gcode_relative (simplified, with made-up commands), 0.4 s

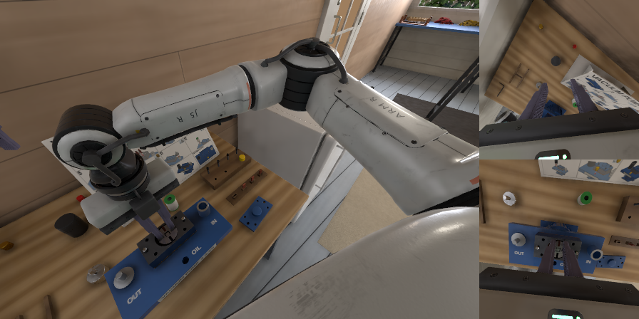R 364 54 922, 0 0 -100, 37 -93 0, 18. L 540 282 1087, 0 0 -100, 91 -41 0, 54. Base. Camera 143 -34 1311, 63 -29 -72, -42 -91 0

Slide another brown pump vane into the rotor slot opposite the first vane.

T1 G91 G1 X8.6 Y-22.0 Z19.6 A0.0 B0.0 C-7.6 S17.7
